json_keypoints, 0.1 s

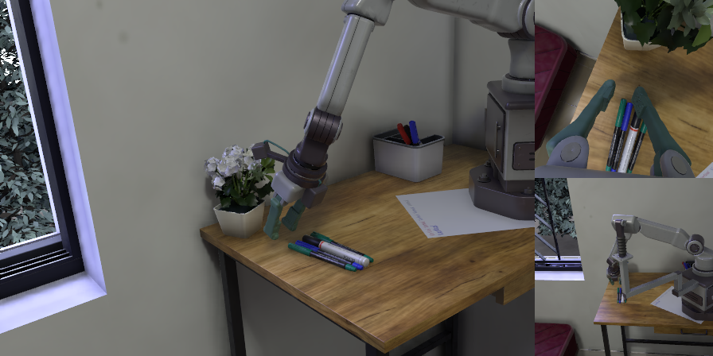R 454 229 47, 40 -28 -87, -58 -81 0, 28. Camera 277 1151 460, 20 -92 -33, -98 -18 -8
{"arm": {"points": [405.7, 262.9, 151.1, 467.8, 248.4, 46.7, 439.8, 209.2, 46.6]}}

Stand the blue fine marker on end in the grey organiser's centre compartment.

{"arm": {"points": [409.1, 261.4, 133.7, 471.4, 245.5, 29.5, 443.0, 206.6, 29.6]}}
